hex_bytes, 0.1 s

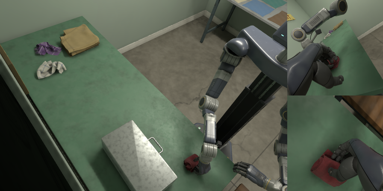R 436 1203 399, -29 88 38, 54 48 -70, 25, tips 15 26 124, 21 66 125, 4 66 125, -13 66 122, -28 68 109. L 647 1118 342, -34 88 33, 63 47 -62, 45, tips 15 -17 124, 21 -77 125, 4 -77 125, -13 -77 121, -28 -79 109. Base. Camera 2041, 8 80 59, 100 -10 0

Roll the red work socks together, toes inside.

80181C7F47787FE7FFB1B800800800800812801800811801801813800800800800800800800800800800875800800800800800800800800800800800800800800800800800800
